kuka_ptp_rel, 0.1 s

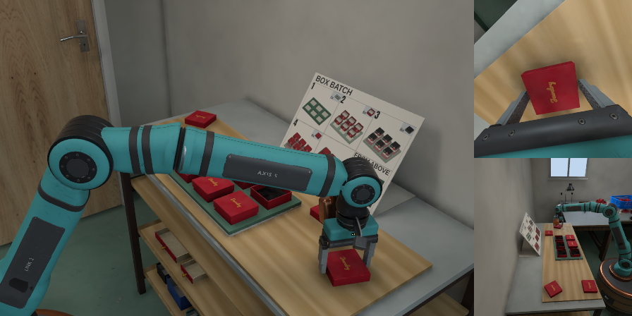R joints 19 25 78 0 77 -101, 856 -267 34, 0 0 -100, -99 14 0, 98. Camera 348 -932 780, 30 81 -50, 94 -34 0

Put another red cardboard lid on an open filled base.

PTP_REL {A1 -0.01, A2 0.01, A3 -0.03, A4 0.01, A5 0.06, A6 0.00}
GRIP(85.4)
